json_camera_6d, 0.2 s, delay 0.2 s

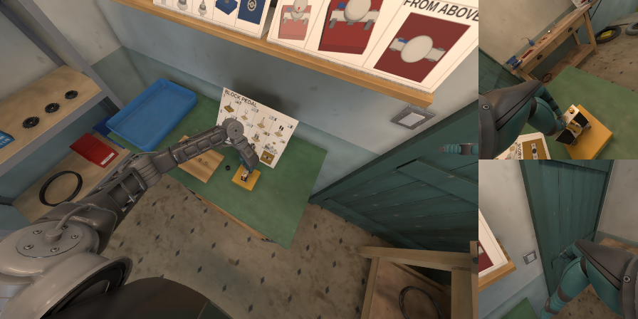R 415 -17 269, 0 -15 99, 100 1 0, 96, tips 15 -12 123, 21 106 124, 4 106 125, -13 107 122. L 39 38 760, 0 43 90, -72 -63 30, 2, tips 16 -35 124, 16 -60 125, 7 -44 66, -10 -41 58. Base. Head 31 64. Camera 846, 0 -44 -90
{"right": {"position": [0.415, -0.017, 0.269], "rotation": [0.008, -0.988, -0.151, 1.000, 0.009, -0.002], "gripper": 0.096, "thumb": [0.015, -0.012, 0.123], "index": [0.021, 0.106, 0.124], "middle": [0.004, 0.106, 0.125], "ring": [-0.013, 0.107, 0.122]}, "left": {"position": [0.039, 0.038, 0.760], "rotation": [-0.694, 0.650, -0.310, -0.720, -0.626, 0.300], "gripper": 0.002, "thumb": [0.016, -0.035, 0.124], "index": [0.016, -0.060, 0.125], "middle": [0.007, -0.044, 0.066], "ring": [-0.010, -0.041, 0.058]}, "base": [0.000, 0.000, 0.000], "head": [0.533, 1.115]}

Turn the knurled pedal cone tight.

{"right": {"position": [0.415, -0.017, 0.269], "rotation": [0.008, -0.988, -0.152, 1.000, 0.009, -0.002], "gripper": 0.096, "thumb": [0.015, -0.012, 0.123], "index": [0.021, 0.106, 0.124], "middle": [0.004, 0.106, 0.125], "ring": [-0.013, 0.107, 0.122]}, "left": {"position": [0.040, 0.038, 0.759], "rotation": [-0.999, 0.046, -0.025, -0.052, -0.898, 0.437], "gripper": 0.000, "thumb": [0.015, -0.044, 0.121], "index": [0.018, -0.050, 0.122], "middle": [0.007, -0.045, 0.063], "ring": [-0.010, -0.042, 0.057]}, "base": [0.000, 0.000, 0.000], "head": [0.533, 1.115]}
